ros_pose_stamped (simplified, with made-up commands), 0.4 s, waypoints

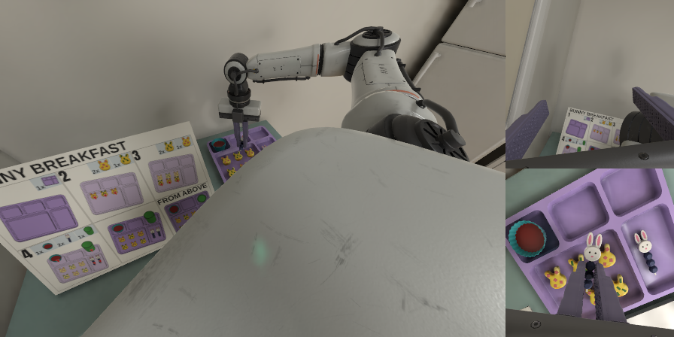R 403 -457 920, 1 0 -100, -92 -39 0, 14. L 93 358 1248, 82 -52 24, -58 -73 37, 128. Base. Head -58 50. Camera 111 -65 1350, 34 -55 -77, -85 -53 0
right_pose: {position: {x: 0.4031, y: -0.4570, z: 0.9202}, orientation: {x: -0.835, y: 0.551, z: -0.002, w: 0.001}}
right_gripper: {position: 0.0137}
left_pose: {position: {x: 0.0931, y: 0.3581, z: 1.2476}, orientation: {x: 0.612, y: -0.055, z: 0.700, w: 0.364}}
left_gripper: {position: 0.1280}
base: {forward: 0.0000, left: 0.0000, turn_left: 0.000}
head: {pan: -1.013, tilt: 0.872}

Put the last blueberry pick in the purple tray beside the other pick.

right_pose: {position: {x: 0.3269, y: -0.5155, z: 0.9072}, orientation: {x: -0.934, y: 0.358, z: -0.001, w: -0.002}}
right_gripper: {position: 0.0117}
left_pose: {position: {x: 0.0932, y: 0.3581, z: 1.2476}, orientation: {x: 0.612, y: -0.055, z: 0.700, w: 0.364}}
base: {forward: 0.0001, left: 0.0000, turn_left: 0.000}
